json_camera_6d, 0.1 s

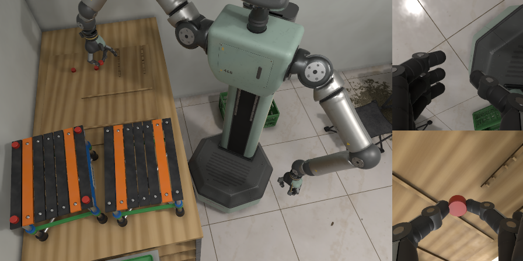R -463 -335 1476, -1 54 84, 60 -68 44, 16, tips 0 -18 144, 23 89 140, 0 16 146, -23 79 144. L 481 299 1608, 0 54 84, -90 -37 24, 30, tips 0 25 145, 23 -23 146, 0 -23 146, -23 -23 146. Base. Camera 2050, 0 -54 -84
{"right": {"position": [-0.463, -0.335, 1.476], "rotation": [-0.804, -0.505, 0.315, 0.595, -0.675, 0.436], "gripper": 0.016, "thumb": [0.000, -0.018, 0.144], "index": [0.023, 0.089, 0.140], "middle": [0.000, 0.016, 0.146], "ring": [-0.023, 0.079, 0.144]}, "left": {"position": [0.481, 0.299, 1.608], "rotation": [-0.441, 0.754, -0.487, -0.897, -0.372, 0.237], "gripper": 0.030, "thumb": [0.000, 0.025, 0.145], "index": [0.023, -0.023, 0.146], "middle": [0.000, -0.023, 0.146], "ring": [-0.023, -0.023, 0.146]}, "base": [0.000, 0.000, 0.000]}

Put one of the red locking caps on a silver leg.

{"right": {"position": [-0.446, -0.299, 1.430], "rotation": [-0.760, -0.550, 0.346, 0.650, -0.639, 0.412], "gripper": 0.001, "thumb": [0.000, 0.009, 0.130], "index": [0.023, 0.090, 0.139], "middle": [0.000, -0.025, 0.120], "ring": [-0.023, 0.079, 0.145]}, "left": {"position": [0.481, 0.299, 1.608], "rotation": [-0.441, 0.753, -0.488, -0.897, -0.373, 0.236], "gripper": 0.030, "thumb": [0.000, 0.024, 0.144], "index": [0.023, -0.023, 0.146], "middle": [0.000, -0.023, 0.146], "ring": [-0.023, -0.023, 0.146]}, "base": [0.000, 0.000, 0.000]}
